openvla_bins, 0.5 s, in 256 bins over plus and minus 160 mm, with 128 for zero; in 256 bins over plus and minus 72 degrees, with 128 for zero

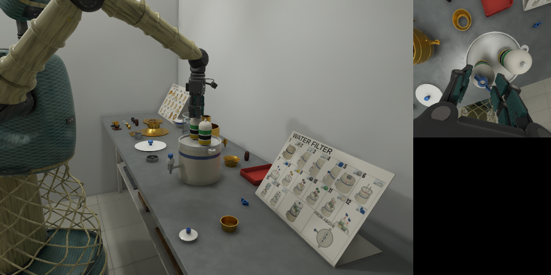R -44 -110 1193, -4 95 31, -20 29 -93, 49. Base. Camera 557, 4 -95 -31

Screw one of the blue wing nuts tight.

128 127 127 132 28 95 113 128 128 128
